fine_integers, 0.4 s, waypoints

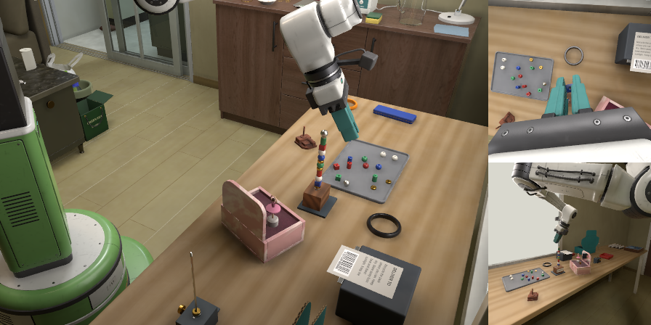R 571 -473 984, 38 -31 -87, -63 -78 0, 13. Base. Camera 60 -1052 1413, 36 75 -56, 90 -43 0
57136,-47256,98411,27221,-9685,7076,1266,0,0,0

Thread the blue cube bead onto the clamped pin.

47762,-50880,100405,26725,-10611,6950,907,1,-1,0
